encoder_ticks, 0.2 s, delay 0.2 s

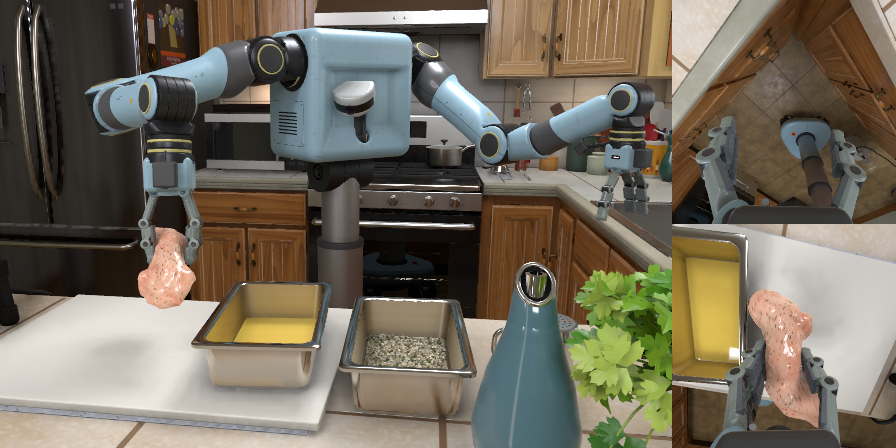R joints 4 74 92 69 -87 33, 407 -612 147, 13 -9 -99, -52 -85 1, 41. L joints 53 0 62 0 -115 0, 614 241 141, 0 0 -100, 0 -100 0, 104. Torso joints 568. Camera 1259 -935 386, -79 58 -21, 59 81 0
2098,2889,3092,2828,1060,2425,41,2650,2048,2755,2047,743,2048,104,568

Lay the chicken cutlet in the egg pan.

2338,2651,3084,2585,844,2449,39,2650,2048,2755,2048,743,2048,104,568
